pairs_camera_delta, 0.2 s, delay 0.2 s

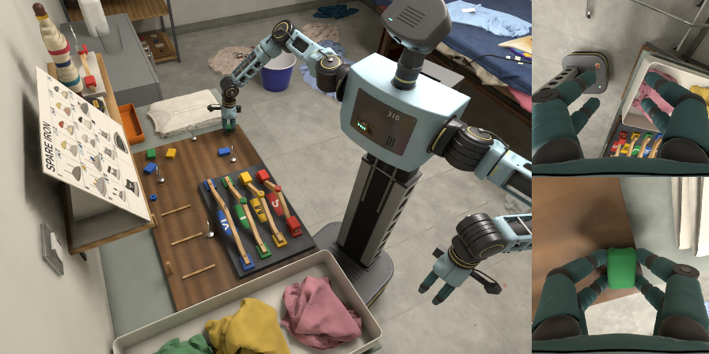R -171 -226 1607, -10 62 78, -14 -78 61, 27, tips 18 -20 130, 19 23 131, -19 23 131, -19 -21 130. L 412 260 847, -2 66 75, -74 50 -45, 54, tips 18 35 131, 19 -35 131, -19 -34 131, -19 35 131. Base. Camera 1091, 2 -66 -75

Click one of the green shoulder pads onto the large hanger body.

R: position x=+3 y=-30 z=-70 rotation rx=-0.1 ry=+3.4 rz=+3.7 grip=-15 thumb thumb_x=+0 thumb_y=+26 thumb_z=-12 index index_x=+0 index_y=-39 index_z=-22 middle middle_x=+0 middle_y=-39 middle_z=-22 ring ring_x=+0 ring_y=+36 ring_z=-20 | L: position x=+0 y=+0 z=+0 grip=+1 index index_x=+0 index_y=-1 index_z=+0 middle middle_x=+0 middle_y=+0 middle_z=+0 ring ring_x=+0 ring_y=+0 ring_z=-1 | base forward=+0 left=+0 turn_left=+0.0
